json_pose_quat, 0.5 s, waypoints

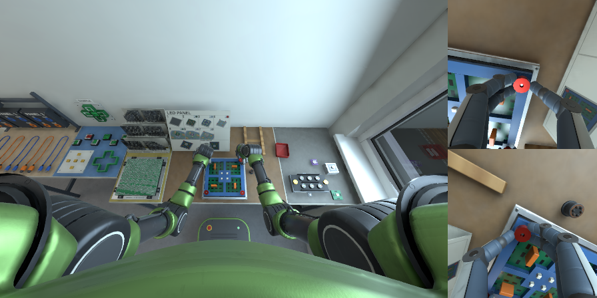R 540 -114 902, -1 -1 -100, -85 -53 1, 21, tips 0 -21 145, 12 17 146, -12 18 147. L 543 105 903, 0 0 -100, 100 8 0, 21, tips 0 20 145, 12 -18 147, -12 -18 146. Base. Head 0 60. Camera 101 1 1815, 50 0 -87, 0 -100 0
{"right": {"position": [0.540, -0.114, 0.902], "rotation": [0.005, 0.874, -0.485, -0.003], "gripper": 0.021, "thumb": [0.000, -0.021, 0.145], "index": [0.012, 0.017, 0.146], "middle": [-0.012, 0.018, 0.147]}, "left": {"position": [0.543, 0.105, 0.903], "rotation": [0.001, -0.678, -0.735, 0.001], "gripper": 0.021, "thumb": [0.000, 0.020, 0.145], "index": [0.012, -0.018, 0.147], "middle": [-0.012, -0.018, 0.146]}, "base": [0.000, 0.000, 0.000], "head": [0.000, 1.049]}

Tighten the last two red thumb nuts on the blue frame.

{"right": {"position": [0.539, -0.114, 0.904], "rotation": [0.000, 0.995, 0.099, 0.000], "gripper": 0.028, "thumb": [0.000, -0.024, 0.144], "index": [0.012, 0.022, 0.147], "middle": [-0.012, 0.021, 0.146]}, "left": {"position": [0.542, 0.106, 0.904], "rotation": [-0.001, -0.135, -0.991, 0.001], "gripper": 0.029, "thumb": [0.000, 0.024, 0.145], "index": [0.012, -0.023, 0.147], "middle": [-0.012, -0.022, 0.146]}, "head": [-0.001, 1.049]}
